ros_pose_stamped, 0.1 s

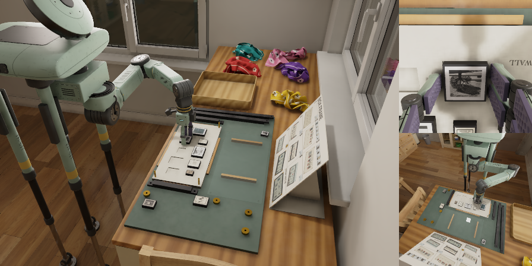R 536 130 43, 0 0 -100, -1 100 0, 56. Base. Camera 909 -988 922, -22 78 -59, 97 26 -2
pose: {position: {x: 0.5355, y: 0.1296, z: 0.0427}, orientation: {x: -0.004, y: 1.000, z: 0.000, w: 0.002}}
gripper: {position: 0.0563}
base: {forward: 0.0000, left: 0.0000, turn_left: 0.000}

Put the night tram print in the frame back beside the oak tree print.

pose: {position: {x: 0.5356, y: 0.1296, z: 0.0458}, orientation: {x: -0.003, y: 1.000, z: 0.001, w: 0.001}}
gripper: {position: 0.0636}
